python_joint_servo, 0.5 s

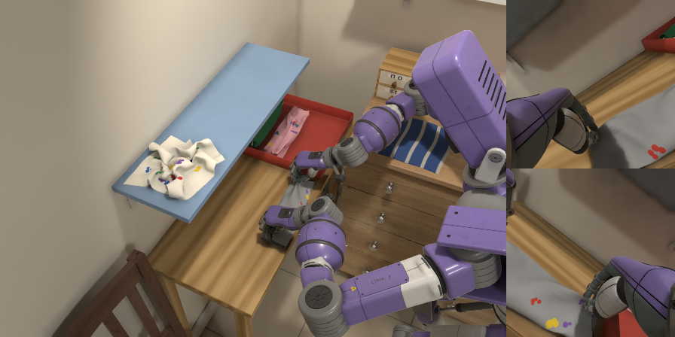R joints 103 41 -93 112 19 -65 82, 579 -85 43, 24 3 -97, 96 11 25, 0, tips 17 46 122, 22 59 126, 4 56 124, -13 52 122. L joints 101 44 -91 116 17 -77 89, 564 126 45, 25 3 -97, -96 -11 -25, 0, tips 16 -44 122, 20 -58 125, 4 -55 123, -12 -53 122. Torso joints 343. Base. Camera 192 827 1168, 35 -58 -73, -87 -48 -4
right.servo_j([1.795, 0.723, -1.621, 1.946, 0.332, -1.140, 1.427])
right.gripper.move(0.000)
right.move_thumb(0.017, 0.046, 0.122)
right.move_index(0.022, 0.059, 0.126)
right.move_middle(0.004, 0.056, 0.124)
right.move_ring(-0.013, 0.052, 0.122)
left.servo_j([1.758, 0.773, -1.590, 2.028, 0.296, -1.350, 1.562])
left.gripper.move(0.000)
left.move_thumb(0.016, -0.044, 0.122)
left.move_index(0.020, -0.058, 0.125)
left.move_middle(0.004, -0.055, 0.123)
left.move_ring(-0.012, -0.053, 0.122)
torso.move(0.343)
base.move(0.000, 0.000, 0.000)

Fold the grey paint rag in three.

right.servo_j([1.828, 0.666, -1.615, 1.809, 0.541, -1.099, 1.309])
right.move_thumb(0.018, 0.060, 0.115)
right.move_index(0.020, 0.046, 0.120)
right.move_middle(0.004, 0.052, 0.122)
left.servo_j([1.794, 0.740, -1.591, 1.901, 0.483, -1.270, 1.482])
left.move_thumb(0.018, -0.057, 0.116)
left.move_index(0.020, -0.044, 0.120)
left.move_middle(0.004, -0.052, 0.122)
torso.move(0.342)
